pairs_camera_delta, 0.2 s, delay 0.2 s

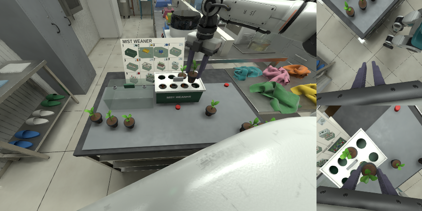R 179 -165 539, 0 62 78, 67 58 -47, 55. L -425 142 192, -1 62 78, 83 45 -35, 20. Base. Head -23 52. Camera 529, 0 -62 -78

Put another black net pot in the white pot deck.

R: position x=-81 y=-1 z=+11 rotation rx=+0.3 ry=-3.6 rz=-4.1 grip=-2 | L: position x=+0 y=+0 z=+0 rotation rx=+0.0 ry=+0.0 rz=+0.0 | base forward=+0 left=+0 turn_left=+0.0 | head pan=+0.1 tilt=+0.0
